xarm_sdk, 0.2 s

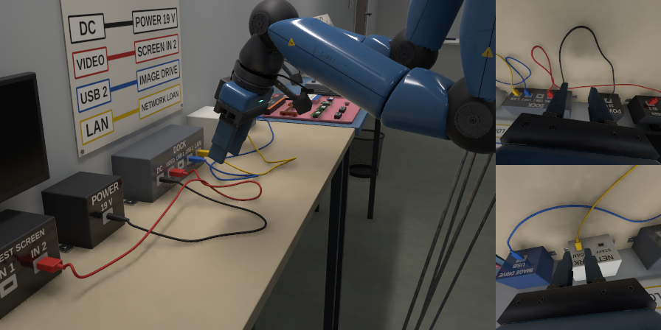R 579 -357 99, 42 0 -91, 1 100 0, 25. L 461 97 133, 38 -5 -92, 15 99 1, 40. Base. Camera 164 863 389, 30 -90 -33, -95 -32 0
right.set_servo_cartesian([578.5, -357.3, 99.3, 179.8, 25.1, 179.2])
right.set_gripper_position(224)
left.set_servo_cartesian([461.4, 96.9, 133.3, 179.6, 22.6, 171.0])
left.set_gripper_position(359)
base.move(0.0, 0.0, 0.0)

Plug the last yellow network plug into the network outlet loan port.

right.set_servo_cartesian([565.1, -357.7, 107.0, 179.8, 25.0, 179.3])
left.set_servo_cartesian([461.3, 96.9, 133.3, 179.6, 22.7, 171.0])
base.move(0.1, 0.0, 0.0)
